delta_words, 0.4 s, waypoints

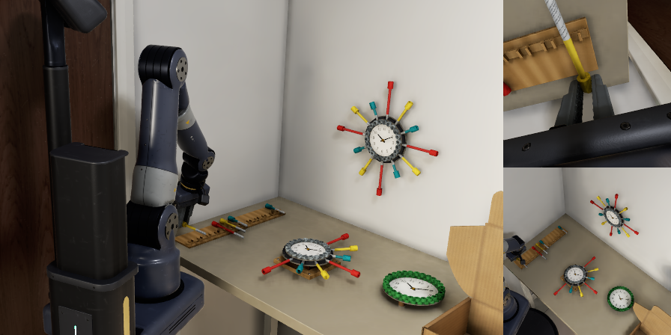R -170 744 1733, -22 95 21, -70 0 -72, 14. Camera 1607, 1 31 95, 100 -4 0

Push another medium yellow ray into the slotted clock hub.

R right 58 up 24 near 57 ccw 24 close 5
